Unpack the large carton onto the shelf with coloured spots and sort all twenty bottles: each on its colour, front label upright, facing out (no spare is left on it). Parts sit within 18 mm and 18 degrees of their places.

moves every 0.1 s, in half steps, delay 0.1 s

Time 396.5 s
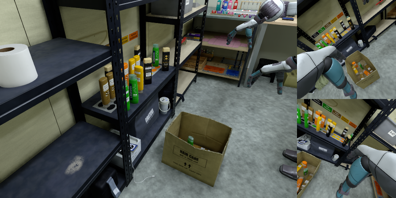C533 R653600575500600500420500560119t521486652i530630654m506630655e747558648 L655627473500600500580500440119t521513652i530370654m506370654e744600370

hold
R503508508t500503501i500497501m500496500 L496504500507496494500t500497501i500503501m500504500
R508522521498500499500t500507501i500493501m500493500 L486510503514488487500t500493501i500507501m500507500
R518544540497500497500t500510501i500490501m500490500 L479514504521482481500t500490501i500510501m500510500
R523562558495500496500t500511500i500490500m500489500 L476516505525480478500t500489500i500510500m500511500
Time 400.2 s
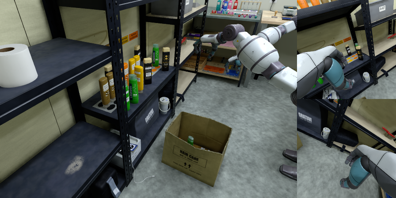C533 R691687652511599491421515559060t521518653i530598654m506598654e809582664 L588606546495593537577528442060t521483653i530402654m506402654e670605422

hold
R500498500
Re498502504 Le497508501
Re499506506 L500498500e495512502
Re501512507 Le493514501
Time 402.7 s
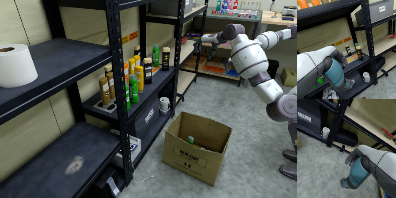C533 R691687653512599492421514559060t521518653i530598654m506598654e815605674 L588605546495593537577527442060t521483653i530402654m506402654e654628427

Re502530512 Le477526512
R500502500e502530512 Le477526512
Re500528511 Le477526512
Re501524509 L500502500e481522509
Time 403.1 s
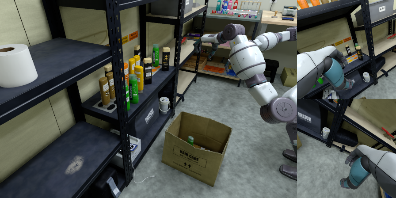C533 R691687653512599492421514560060t521518653i530598654m506598654e815611676 L588605546495593537577528442060t521483653i530402654m506402654e650634430

Re499520506 Le485516509
Re499516506 Le489512506
R500502500
Re498510504 L500504500e494510504
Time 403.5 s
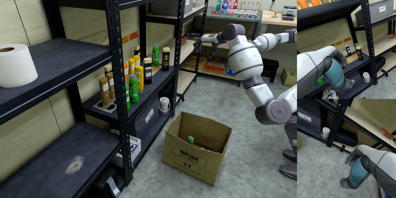C533 R691687652512599492421514559060t521518653i530598654m506598654e815615678 L588605546495593537577528442060t521483653i530402654m506402654e646638431

Le494508504
hold
hold
hold
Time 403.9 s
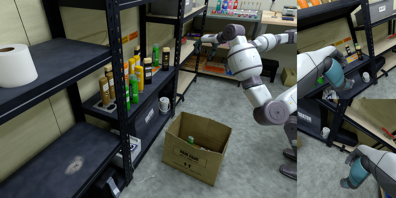C533 R691687652512599491421515559060t521518653i530598654m506598654e815617678 L588606546495593537577527442060t521483653i530402654m506402654e645639432

hold
hold
hold
B501501500
